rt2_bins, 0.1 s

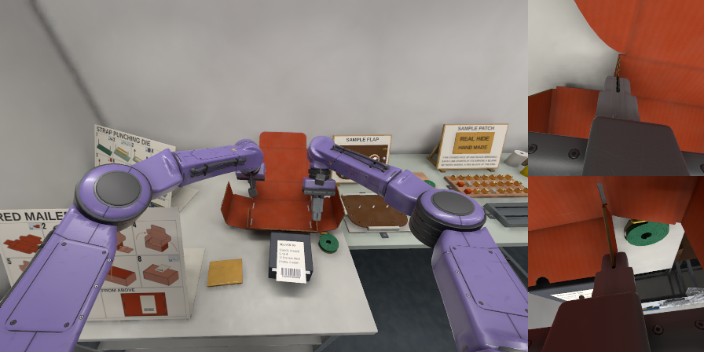R 524 -187 84, -57 6 -82, -9 -100 0, 2. L 689 19 86, 42 -4 -91, -10 -100 0, 2. Base. Head -2 42. Camera 133 -4 620, 74 -3 -67, -4 -100 0

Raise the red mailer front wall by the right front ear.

0 133 128 126 128 122 128 244 128 128 128 128 128 128 255 128 128 128 128 128
